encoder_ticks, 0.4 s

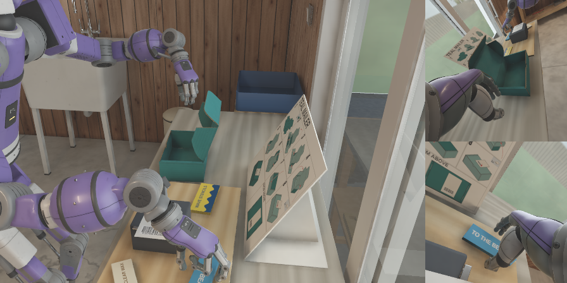R joints 54 28 -15 80 20 -67 20, 618 -313 40, 3 -1 -100, 98 -19 3, 68, tips 15 6 124, 23 89 126, 6 88 126, -10 40 66. L joints 43 63 -7 97 90 -78 -42, 468 358 157, 0 0 -100, -61 79 0, 29, tips 15 -25 124, 24 -69 125, 6 -69 125, -10 -40 66. Torso joints 448. Base. Camera 700 -872 646, -9 88 -47, 99 11 1
2660,2368,1881,2961,2271,1282,2276,68,15,6,124,23,89,126,6,88,126,-10,40,66,2535,2764,1972,3148,3071,1163,1569,29,15,-25,124,24,-69,125,6,-69,125,-10,-40,66,448,0,0,2048

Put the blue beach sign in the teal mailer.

2655,2361,1878,2937,2265,1309,2273,36,15,22,124,23,73,126,6,72,126,-10,40,66,2538,2762,1970,3147,3070,1162,1569,29,15,-26,124,24,-69,125,6,-70,125,-10,-40,65,448,0,0,2048
